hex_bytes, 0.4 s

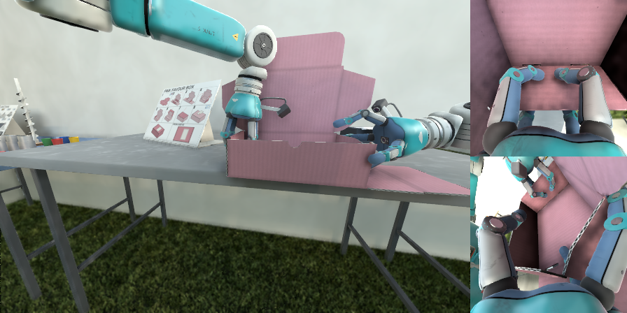R 219 62 318, -96 22 16, 22 98 -1, 69, tips 0 -48 123, 88 0 113, 0 34 122, -88 0 113. L 5 78 379, -17 98 4, 52 12 -85, 18, tips 0 20 121, 18 0 121, 0 -11 120, -12 0 120. Base. Head 10 14. Camera 117, 0 25 97, 100 0 0

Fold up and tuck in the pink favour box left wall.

8008008008008008006D580080080080080080080081080F8008008007F280E815800800800D9D80080B80B81280080D8008028117F580080B800800800800800
